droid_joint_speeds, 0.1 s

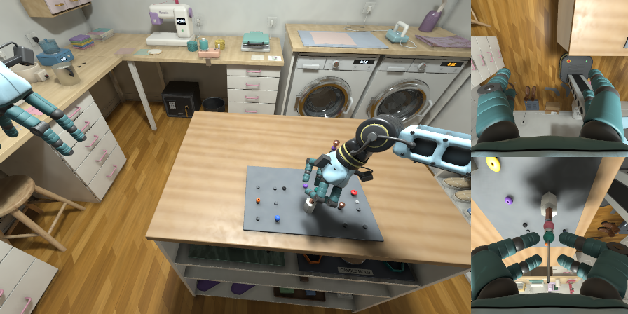R joints 101 55 -111 105 -70 61 42, 468 -161 103, 0 38 -93, -100 0 0, 23, tips 19 -20 109, 19 19 109, -19 19 109, -19 -19 109. L joints 2 116 18 108 121 -100 114, 375 380 323, 0 0 -100, 0 -100 0, 112, tips 19 66 131, 19 -66 131, -19 -66 131, -19 66 131. Torso joints 720. Base. Camera 133 8 561, 69 6 -72, 9 -100 0

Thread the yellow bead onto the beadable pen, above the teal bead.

[0.07, 0.02, 0.04, 0.02, 0.04, 0.09, 0.02, 0.80, 0.000, 0.000, 0.000, 0.000, 0.000, 0.000, 0.000, 0.000, 0.000, 0.000, 0.000, 0.000, 0.00, 0.00, 0.00, 0.00, 0.00, 0.00, 0.00, 0.00, 0.000, 0.000, 0.000, 0.000, 0.000, 0.000, 0.000, 0.000, 0.000, 0.000, 0.000, 0.000, 0.000, 0.000, 0.000, 0.00]
